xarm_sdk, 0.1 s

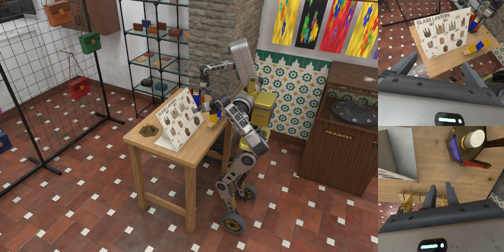R 440 -203 169, 1 0 -100, 28 -96 0, 24. L 205 335 406, 66 -41 -63, -58 -81 -9, 110. Base. Camera -295 1506 1223, 36 -72 -59, -89 -45 -1
right.set_servo_cartesian([439.6, -202.8, 168.6, 179.9, -0.3, 16.3])
right.set_gripper_position(184)
left.set_servo_cartesian([205.1, 335.0, 406.2, -172.3, -50.4, -41.7])
left.set_gripper_position(850)
base.move(0.0, 0.0, 0.0)

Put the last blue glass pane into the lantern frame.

right.set_servo_cartesian([394.0, -183.2, 171.5, 180.1, 0.3, 9.5])
